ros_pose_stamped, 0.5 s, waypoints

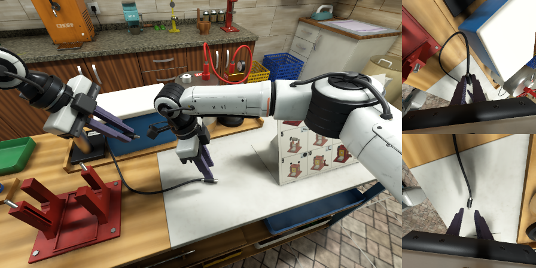R 461 -58 71, -7 -34 -94, 98 -19 0, 33. L 514 168 189, 23 -47 -85, 92 -19 36, 17. Base. Head -5 44. Camera 152 -7 526, 72 -6 -70, -9 -100 0
right_pose: {position: {x: 0.4615, y: -0.0583, z: 0.0710}, orientation: {x: 0.759, y: 0.628, z: -0.136, w: 0.110}}
right_gripper: {position: 0.0326}
left_pose: {position: {x: 0.5140, y: 0.1683, z: 0.1890}, orientation: {x: 0.769, y: 0.578, z: -0.049, w: 0.268}}
left_gripper: {position: 0.0166}
base: {forward: 0.0000, left: 0.0000, turn_left: 0.000}
head: {pan: -0.087, tilt: 0.769}

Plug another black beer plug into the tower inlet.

right_pose: {position: {x: 0.4612, y: -0.0575, z: 0.0159}, orientation: {x: 0.759, y: 0.628, z: -0.136, w: 0.110}}
left_pose: {position: {x: 0.5139, y: 0.1680, z: 0.1889}, orientation: {x: 0.769, y: 0.578, z: -0.049, w: 0.268}}
left_gripper: {position: 0.0000}
head: {pan: -0.085, tilt: 0.769}
